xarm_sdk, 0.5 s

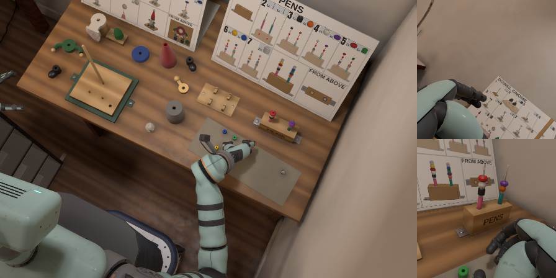R 531 -245 39, 49 30 -82, 53 -85 0, 15, tips 14 20 90, 14 59 92, 6 37 62. L 350 329 210, 72 -69 -1, -69 -72 -9, 81, tips 13 10 103, 18 -89 104, 3 -89 105. Base. Camera 141 -353 1368, 26 13 -96, 44 -90 -1
right.set_servo_cartesian([530.8, -245.1, 39.5, 180.0, -35.2, 32.0])
right.set_gripper_position(156)
right.move_thumb(13.9, 20.2, 90.5)
right.move_index(14.0, 58.7, 91.9)
right.move_middle(5.6, 36.5, 61.8)
left.set_servo_cartesian([349.8, 329.1, 209.5, -97.1, -85.0, -126.8])
left.set_gripper_position(850)
left.move_thumb(12.7, 10.3, 103.3)
left.move_index(17.8, -89.0, 104.3)
left.move_middle(3.4, -89.5, 105.3)
base.move(0.0, 0.0, 0.0)

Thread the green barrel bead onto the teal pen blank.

right.set_servo_cartesian([534.5, -240.4, 31.7, 179.8, -35.4, 33.0])
right.set_gripper_position(122)
right.move_thumb(14.3, 23.2, 89.5)
right.move_index(14.5, 55.7, 90.4)
right.move_middle(5.6, 36.6, 61.5)
left.set_servo_cartesian([349.9, 329.2, 209.7, -97.2, -85.0, -126.6])
base.move(0.0, 0.1, 0.0)
